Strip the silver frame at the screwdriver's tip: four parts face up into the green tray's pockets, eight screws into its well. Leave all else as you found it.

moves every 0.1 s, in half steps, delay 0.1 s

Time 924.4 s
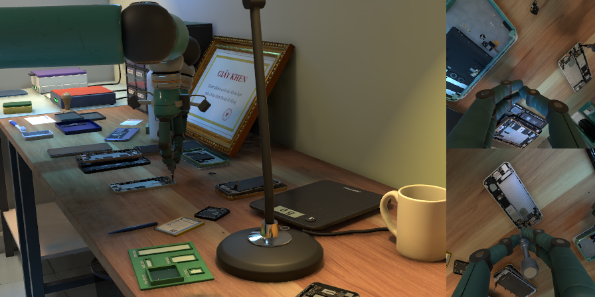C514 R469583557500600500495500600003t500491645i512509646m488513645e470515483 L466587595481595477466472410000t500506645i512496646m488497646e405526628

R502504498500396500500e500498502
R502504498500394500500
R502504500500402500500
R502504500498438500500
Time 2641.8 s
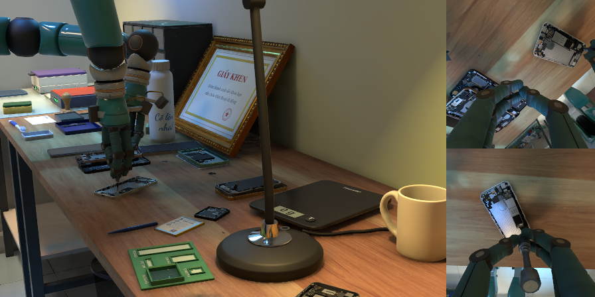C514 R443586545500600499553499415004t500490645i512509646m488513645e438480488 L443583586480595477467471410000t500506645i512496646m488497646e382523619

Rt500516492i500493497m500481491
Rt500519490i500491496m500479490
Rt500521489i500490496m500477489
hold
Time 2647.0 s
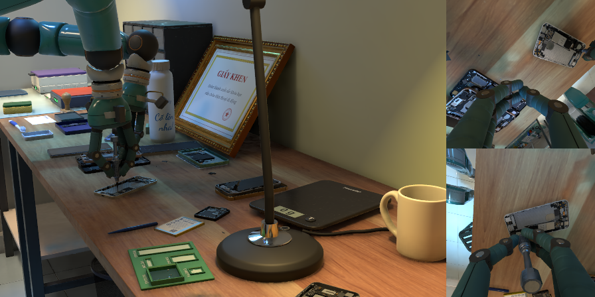C514 R441586545500600499573500569003t500491645i512509646m488513645e442488481 L442583586480595477467471410000t500506645i512496646m488497646e382523619

hold
hold
hold
hold
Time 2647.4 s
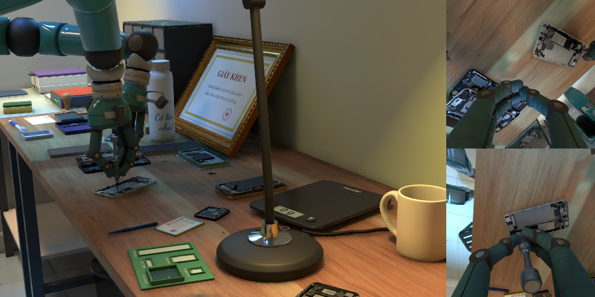C514 R441586545500600499573500569003t500491645i512509646m488513645e442488481 L442583586480595477467471410000t500506645i512496646m488497646e382523619

hold
hold
hold
R500500498
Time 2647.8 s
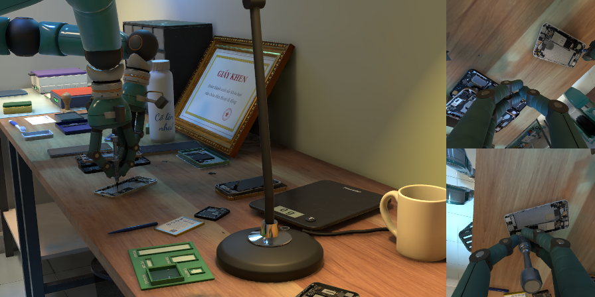C514 R441586545500600499573500569003t500491645i512509646m488513645e442488481 L442583586480595477467471410000t500506645i512496646m488497646e382523619

R500496498
R500494500t500518491i500492497m500479490
Rt500514493i500496498m500482492
R500500500
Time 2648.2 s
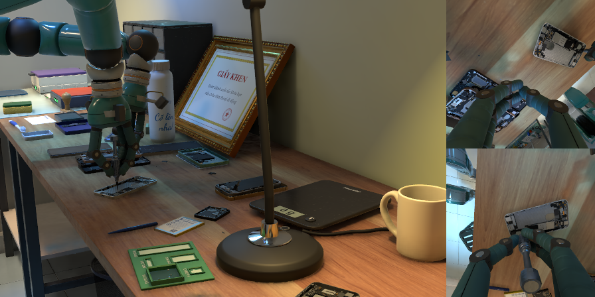C514 R441585545500600499573500569003t500491645i512509646m488513645e442488481 L443583586480595477467471410000t500506645i512496646m488497646e382523619

R500504500
R500506500
R500504500
R500504500
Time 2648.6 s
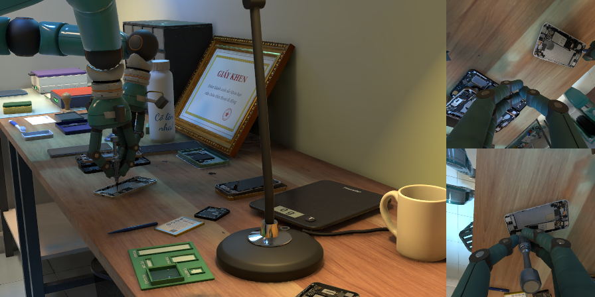C514 R441586545500600499573500568004t500490645i512509646m488513645e442488481 L443583586480595477467471410000t500506645i512496646m488497646e382523619

hold
Rt500515493i500494499
Rt500518491i500493497m500480490
Rt500520490i500491497m500478490
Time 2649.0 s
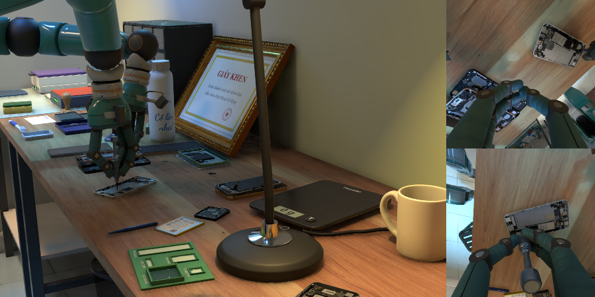C514 R441586545500600499573500568003t500490645i512509646m488513645e442488481 L442583586480595477467471410000t500506645i512496646m488497646e382523619

Rt500521489i500490496m500477489
hold
hold
hold
hold
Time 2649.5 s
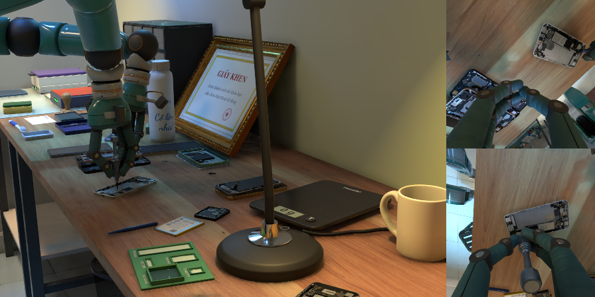C514 R441586545500600499573500568003t500491645i512509646m488513645e442488481 L442583586480595477467471410000t500506645i512496646m488497646e382523619

hold
hold
hold
hold
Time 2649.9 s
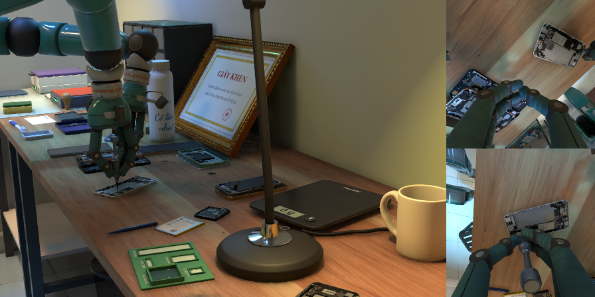C514 R441586545500600499573500568003t500491645i512509646m488513645e442488481 L442583586480595477467471410000t500506645i512496646m488497646e382523619

hold
hold
R500500498
R500496498
R500496500t500518491i500493497m500479490
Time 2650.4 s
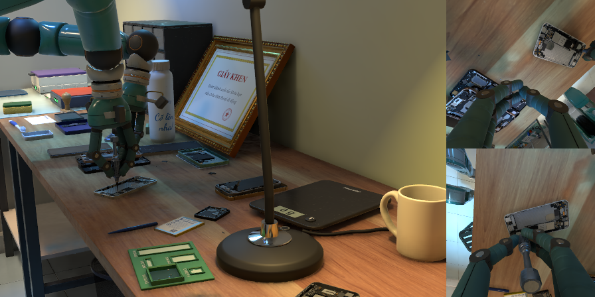C514 R441586545500600499573500569003t500491645i512509646m488513645e442488481 L442583586480595477467471410000t500506645i512496646m488497646e382523619

Rt500514493i500496498m500482492
R500500500
R500502500
R500504500
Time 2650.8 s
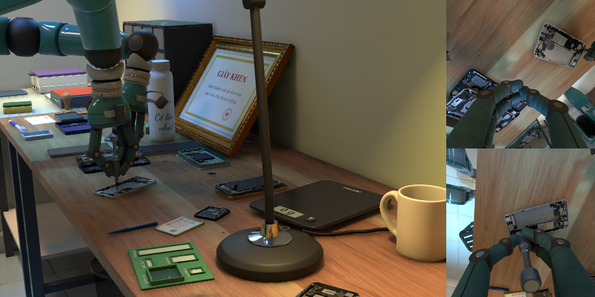C514 R441585545500600499573500569004t500490645i512509646m488513645e442488481 L443583586480595477467471410000t500506645i512496646m488497646e382523619

R500504500
R500504500
hold
R502504500t500515493i500494498
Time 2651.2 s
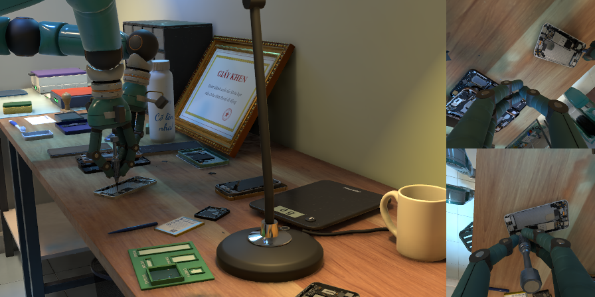C514 R441586545500600499573500569004t500490645i512509646m488513645e442488481 L442583586480595477467471410000t500506645i512496646m488497646e382523619

Rt500518491i500493497m500480490
Rt500520490i500491497m500478490
R500504498t500521489i500490496m500477489
hold
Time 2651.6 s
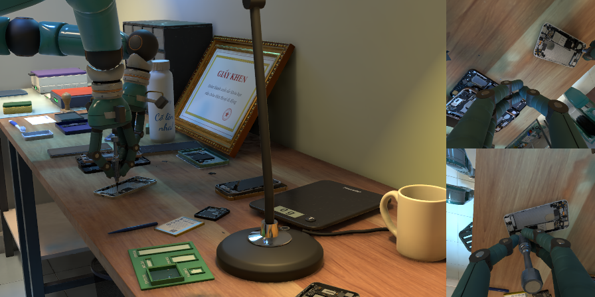C514 R442586545500600499573500569003t500491645i512509646m488513645e442488481 L442583586480595477467471410000t500506645i512496646m488497646e382523619

hold
hold
hold
hold
hold
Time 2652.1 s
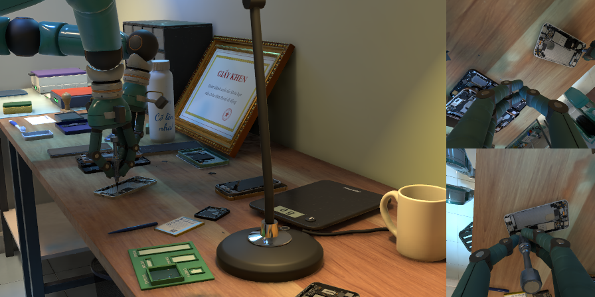C514 R441586545500600500573500569003t500491645i512509646m488513645e442488481 L442583586480595477467471410000t500506645i512496646m488497646e382523619

hold
hold
hold
hold
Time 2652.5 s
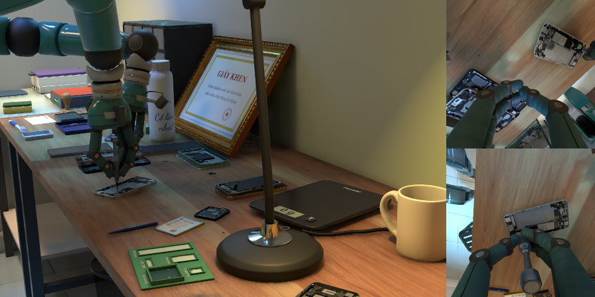C514 R441586545500600500573500569003t500491645i512509646m488513645e442488481 L442583586480595477467471410000t500506645i512496646m488497646e382523619

R500500500
R500496500
R500494498
R500496498t500515492i500495498m500481491
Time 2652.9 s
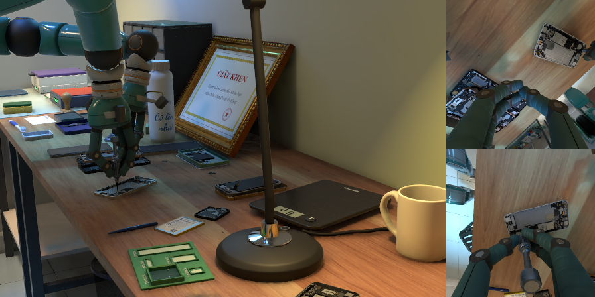C514 R442585545500600499573500569003t500491645i512509646m488513645e442488481 L443583586480595477467471410000t500506645i512496646m488497646e382523619

R500500500t500514493i500496498m500482492
R500504500
R500504500
R500504500
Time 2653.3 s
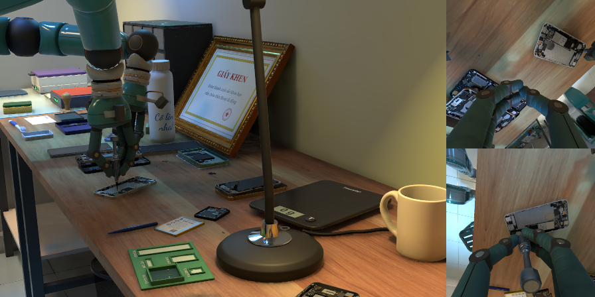C514 R441585544500600499573500568004t500490645i512509646m488513645e442488481 L443583586480595477467471410000t500506645i512496646m488497646e382523619

R500504500
hold
R500504500t500517492i500494498m500481491
Rt500519490i500492497m500479490
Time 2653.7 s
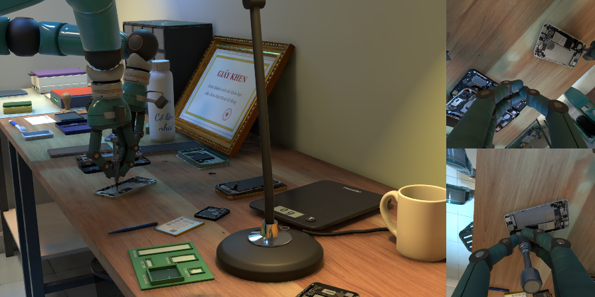C514 R441586544500600499573500568004t500490645i512509646m488513645e443488481 L442583586480595477467471410000t500506645i512496646m488497646e382523619

Rt500521489i500490496m500478489
hold
hold
hold
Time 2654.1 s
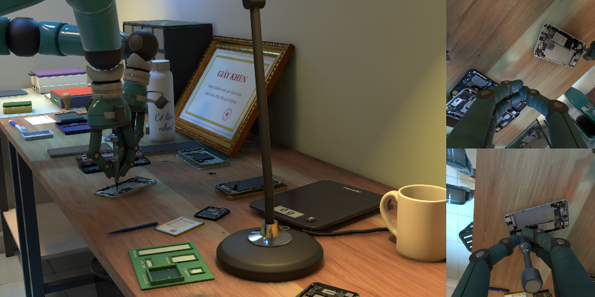C514 R441586544500600499573500568003t500491645i512509646m488513645e443488481 L442583586480595477467471410000t500506645i512496646m488497646e382523619

hold
hold
hold
hold
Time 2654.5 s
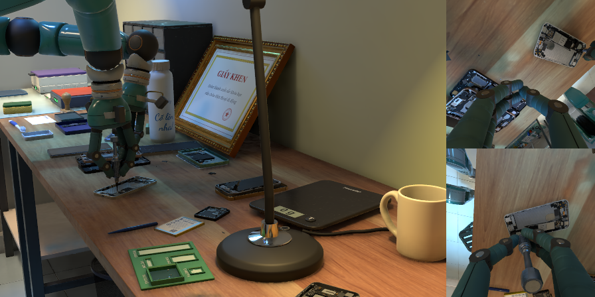C514 R441586545500600499573500568003t500491645i512509646m488513645e443488481 L442583586480595477467471410000t500506645i512496646m488497646e382523619

hold
hold
hold
hold
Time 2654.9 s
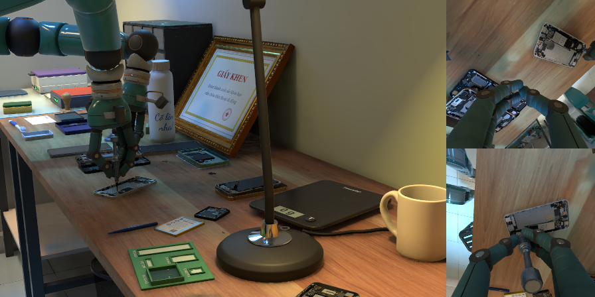C514 R441586545500600499573500568003t500491645i512509646m488513645e443488481 L442583586480595477467471410000t500506645i512496646m488497646e382523619

R502504498500470500500
R502504498500438500500e503506493
R501504496500416500500
R501504496498402500500
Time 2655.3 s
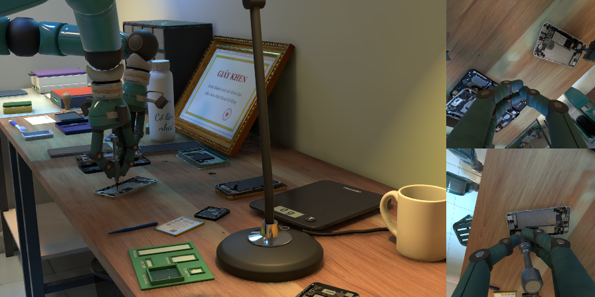C514 R442586544500600500550500587003t500491645i512509646m488513645e443489480 L443583586480595477467471410000t500506645i512496646m488497646e382523619

R501504496498396500500e505512491
R503504495498394500500
R504504497498394500500
R504504497498394500500e505516493
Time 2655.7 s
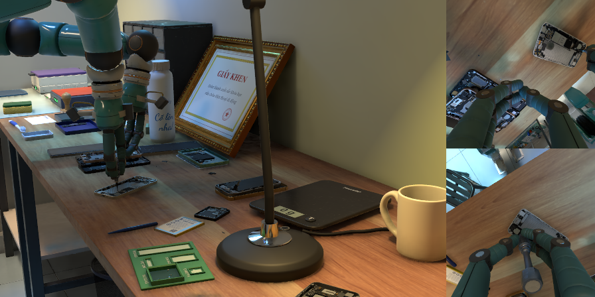C514 R442586544500600500477500597003t500491645i512509646m488513645e444492478 L442583586480595477467471410000t500506645i512496646m488497646e382523619

R506504497498394500500
R504504497498400500500e503510495
R504504499500438500500
R502504500500476500500
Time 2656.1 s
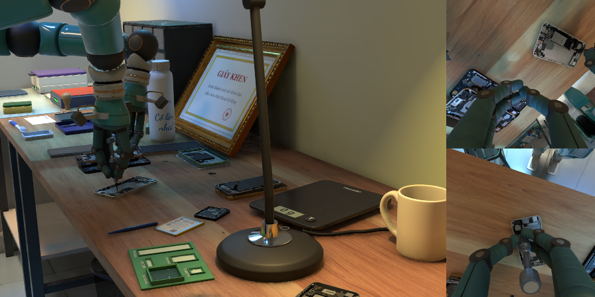C514 R443586544500600500422500563003t500491645i512509646m488513645e445494477 L442583586480595477467471410000t500506645i512496646m488497646e382523619

hold
hold
hold
hold
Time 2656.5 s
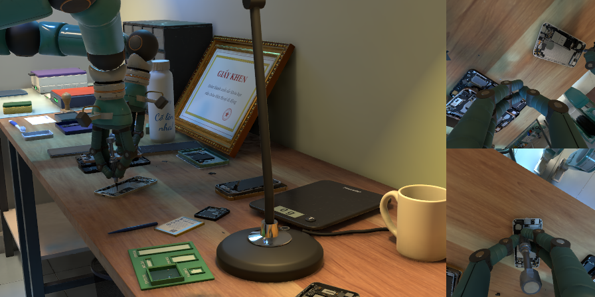C514 R443586544500600500416500554003t500491645i512509646m488513645e445494477 L442583586480595477467471410000t500506645i512496646m488497646e382523619

hold
hold
hold
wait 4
R500500498
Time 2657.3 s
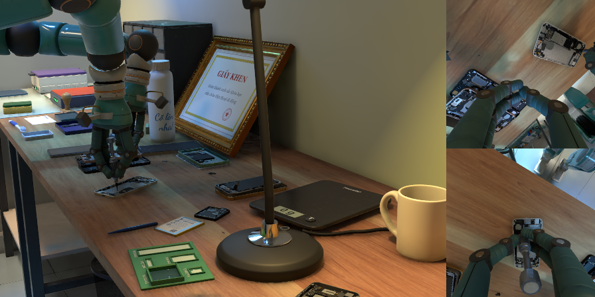C514 R443586544500600500416500554003t500491645i512509646m488513645e445494477 L442583586480595477467471410000t500506645i512496646m488497646e382523619

R500496498
R502496500
Rt500515493i500495499m500481492
Rt500514493i500496499m500482492
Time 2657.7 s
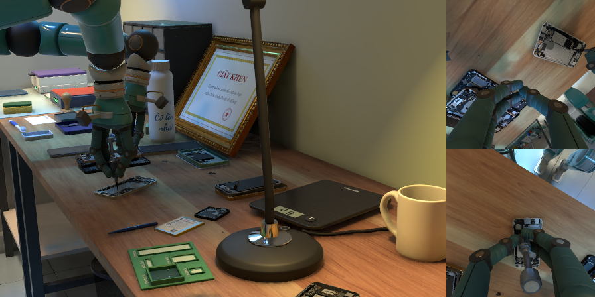C514 R443585544500600500416500554003t500491645i512509646m488513645e445494476 L443583586480595477467471410000t500506645i512496646m488497646e382523619

R500502500
R500504500
R500506500
hold
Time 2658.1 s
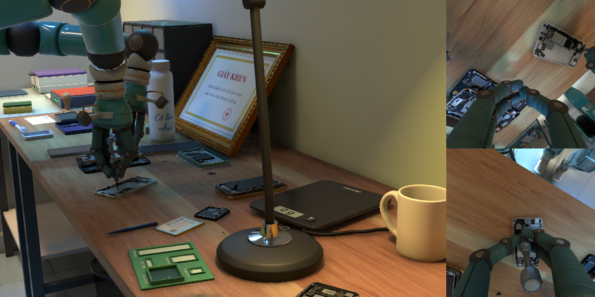C514 R443586544500600500416500554004t500490645i512509646m488513645e445494476 L443583586480595477467471410000t500506645i512496646m488497646e382523619

R500506500t500516493i500494498
Rt500518491i500492497m500480491
Rt500520490i500491496m500478490
Rt500521489i500490496m500477489
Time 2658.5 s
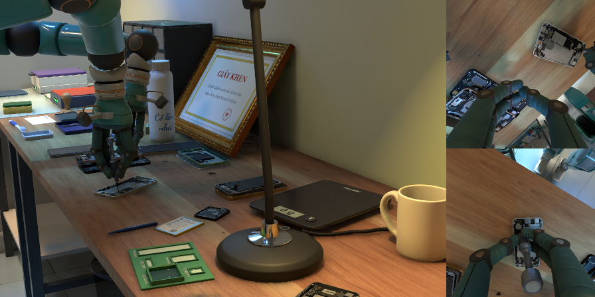C514 R443586544500600500416500554003t500490645i512509646m488513645e445494477 L442583586480595477467471410000t500506645i512496646m488497646e382523619

hold
hold
hold
hold
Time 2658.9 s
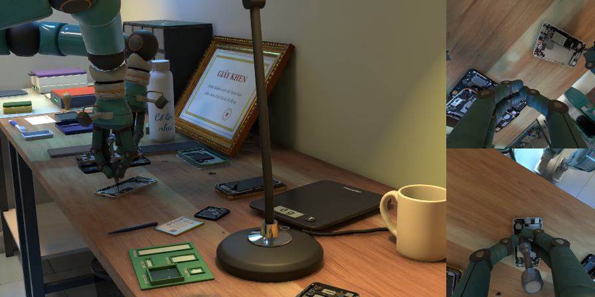C514 R443586544500600500416500554003t500491645i512509646m488513645e445494477 L442583586480595477467471410000t500506645i512496646m488497646e382523619

hold
hold
hold
hold
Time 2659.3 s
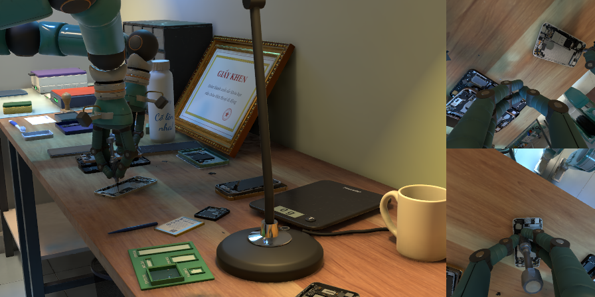C514 R443586544500600500416500554003t500491645i512509646m488513645e445494477 L442583586480595477467471410000t500506645i512496646m488497646e382523619

hold
hold
R500504498
R500500498
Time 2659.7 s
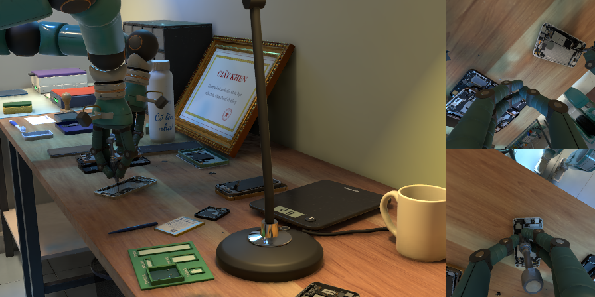C514 R443586544500600500416500554003t500491645i512509646m488513645e445494477 L442583586480595477467471410000t500506645i512496646m488497646e382523619

R500496500
R500494500t500518490i500492496m500479490
R500496500t500514493i500496498m500482492
R500500498
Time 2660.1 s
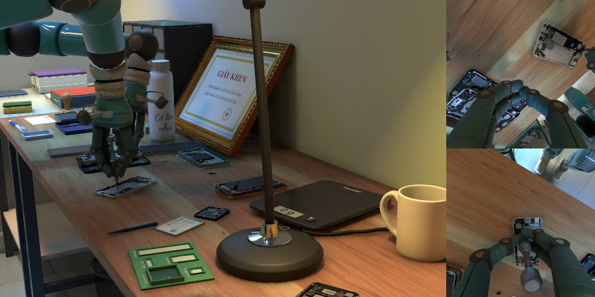C514 R443585544500600500416500554003t500490645i512509646m488513645e445494476 L443583586480595477467471410000t500506645i512496646m488497646e382523619

R500504500
R500504500i500495498
R500504500
R500504500
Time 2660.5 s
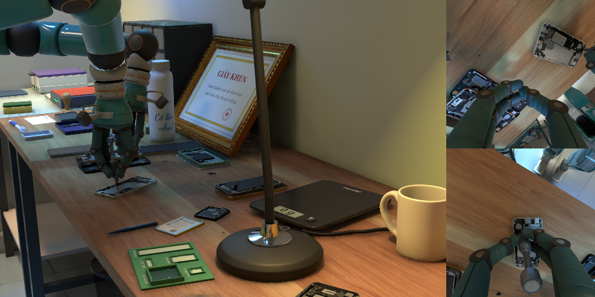C514 R443585544500600500416500554004t500490645i512509646m488513645e445494476 L443583586480595477467471410000t500506645i512496646m488497646e382523619

R500504500
Rt500515493i500494498
Rt500518491i500492497m500480491
Rt500520490i500490496m500478490
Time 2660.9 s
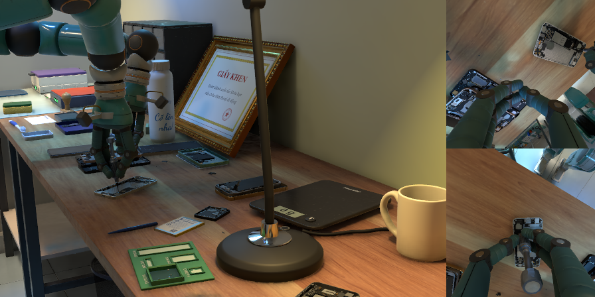C514 R443586544500600500416500554003t500491645i512509646m488513645e445495476 L442583586480595477467471410000t500506645i512496646m488497646e382523619

Rt500521489m500477489
hold
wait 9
R500500498
R500496498
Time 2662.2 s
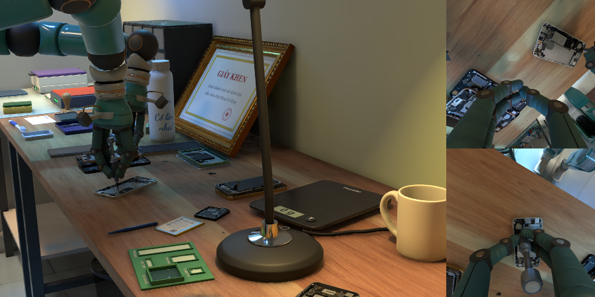C514 R443586544500600500416500554003t500491645i512509646m488513645e445495476 L442583586480595477467471410000t500506645i512496646m488497646e382523619

R498496500t500518491i500492497m500479490
Rt500514493i500495498m500482492
hold
R500502500
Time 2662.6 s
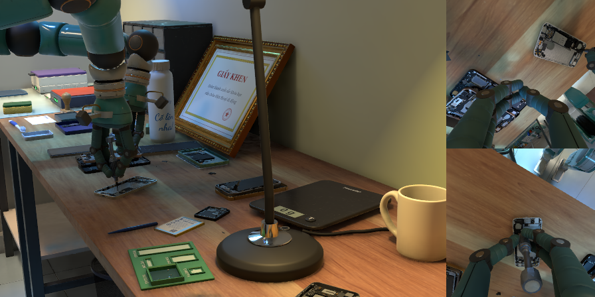C514 R443585544500600500416500554004t500490645i512509646m488513645e445494476 L443583586480595477467471410000t500506645i512496646m488497646e382523619

R500504500
R500504500
R500504500
hold
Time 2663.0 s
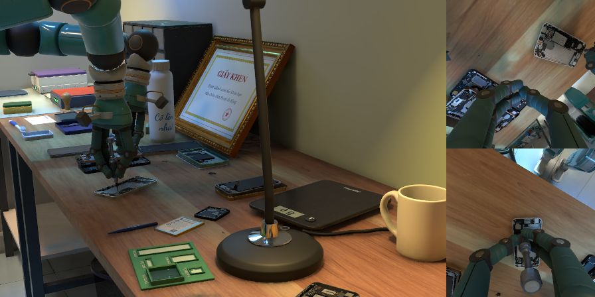C514 R443586544500600500416500554004t500490645i512509646m488513645e445495476 L443583586480595477467471410000t500506645i512496646m488497646e382523619

R502504500t500515493i500494498
Rt500518491i500492497m500480491
R500504498t500520490i500491496m500478490
Rt500521489i500490496m500477489
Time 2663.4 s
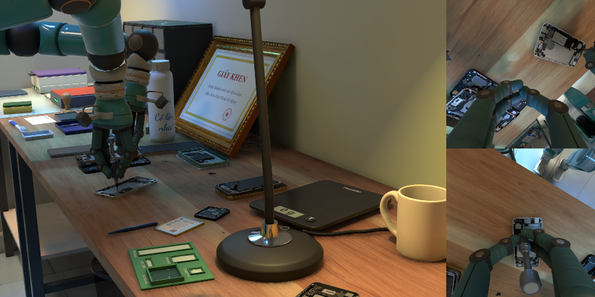C514 R443586544500600500416500554003t500490645i512509646m488513645e445495476 L442583586480595477467471410000t500506645i512496646m488497646e382523619

hold
hold
hold
hold
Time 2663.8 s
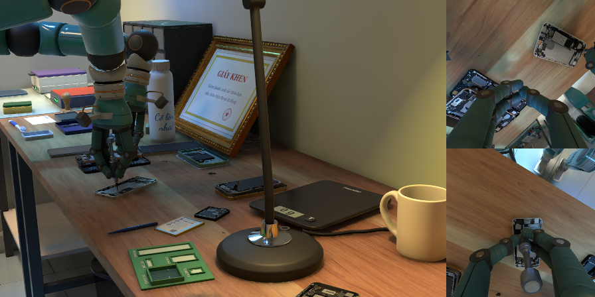C514 R443586544500600500416500554003t500491645i512509646m488513645e445495476 L442583586480595477467471410000t500506645i512496646m488497646e382523619

hold
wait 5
R500500500
R500496500
R500496500
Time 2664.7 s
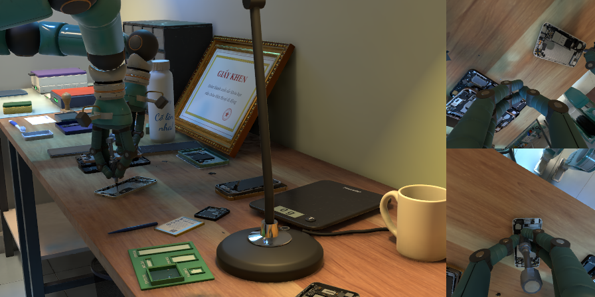C514 R443586544500600500416500554003t500491645i512509646m488513645e445495476 L442583586480595477467471410000t500506645i512496646m488497646e382523619

Rt500515493i500494498m500481492
Rt500514493i500495498m500482492
R500502500
R502504500
